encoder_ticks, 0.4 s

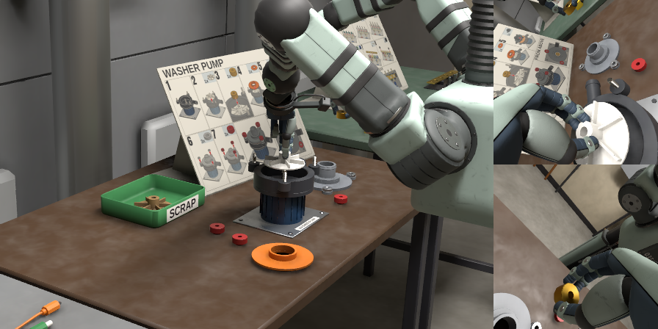R joints 143 5 -8 86 -41 -94 -144, 426 -247 178, -1 -1 -100, -100 8 1, 20, tips 12 23 104, 20 55 105, 5 56 105, -9 36 46. L joints 138 26 52 119 25 -11 -52, 430 8 147, -1 0 -100, -48 88 1, 16, tips 13 -23 104, 20 -51 105, 6 -53 105, -8 -36 46. Torso joints 658. Base. Camera -331 1405 643, 49 -81 -32, -85 -53 3
3670,2104,1952,3027,1584,976,412,20,12,23,104,20,55,105,5,56,105,-9,36,46,3619,2345,2644,3403,2327,1924,1461,16,13,-23,104,20,-51,105,6,-53,105,-8,-36,46,658,0,0,2048

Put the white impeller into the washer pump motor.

3671,2104,1953,3027,1584,975,412,5,13,36,101,19,51,104,5,49,103,-9,37,46,3595,2351,2655,3409,2340,1943,1451,1,15,-37,100,19,-44,103,5,-47,103,-8,-35,47,658,0,0,2048
